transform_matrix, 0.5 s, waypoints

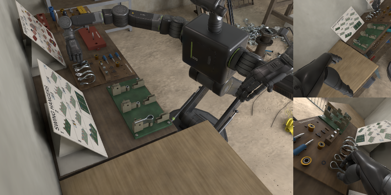R 535 -523 32, 0 0 -100, 26 97 0, 8, tips 15 30 124, 16 63 126, 6 43 74, -10 40 66, -21 39 59. L 327 365 311, 0 0 -100, -87 49 0, 96, tips 15 12 123, 21 -106 124, 4 -106 125, -13 -107 122, -28 -104 102. Base. Camera 999 546 861, -48 -52 -71, -75 67 2
right matrix: -0.966 0.260 -0.003 0.535 0.260 0.966 0.000 -0.523 0.003 -0.001 -1.000 0.032; gripper: 0.008; thumb: 0.015 0.030 0.124; index: 0.016 0.063 0.126; middle: 0.006 0.043 0.074; ring: -0.010 0.040 0.066; little: -0.021 0.039 0.059
left matrix: -0.490 -0.872 -0.003 0.327 -0.872 0.490 0.002 0.365 0.000 0.004 -1.000 0.311; gripper: 0.096; thumb: 0.015 0.012 0.123; index: 0.021 -0.106 0.124; middle: 0.004 -0.106 0.125; ring: -0.013 -0.107 0.122; little: -0.028 -0.104 0.102
base: 0.000 0.000 0.000

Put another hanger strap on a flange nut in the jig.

right matrix: -0.966 0.260 -0.002 0.535 0.260 0.966 -0.001 -0.522 0.001 -0.001 -1.000 0.025; gripper: 0.006; thumb: 0.015 0.032 0.124; index: 0.016 0.060 0.126; little: -0.021 0.039 0.060
left matrix: -0.490 -0.872 -0.003 0.326 -0.872 0.490 0.001 0.365 0.000 0.003 -1.000 0.311
